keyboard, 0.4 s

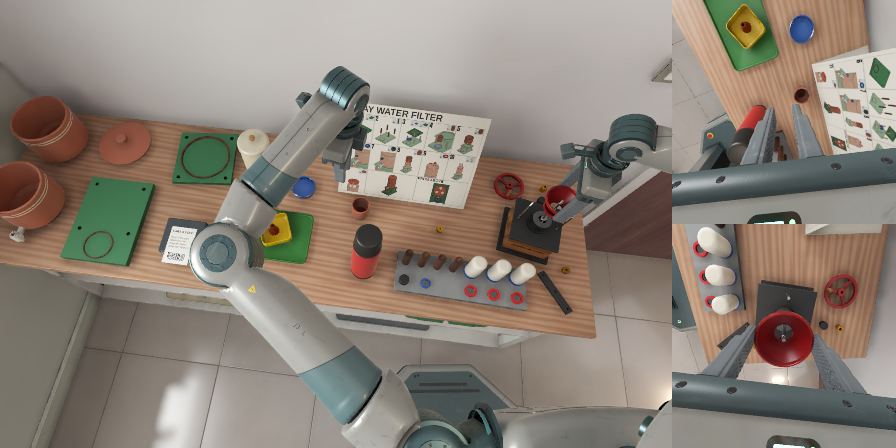R 547 906 454, 0 100 0, 33 0 94, 82. L 14 827 492, 0 100 0, 33 0 95, 25. Base. Camera 1827, 0 92 40, 100 0 0

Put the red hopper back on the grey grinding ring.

R> f48 x10
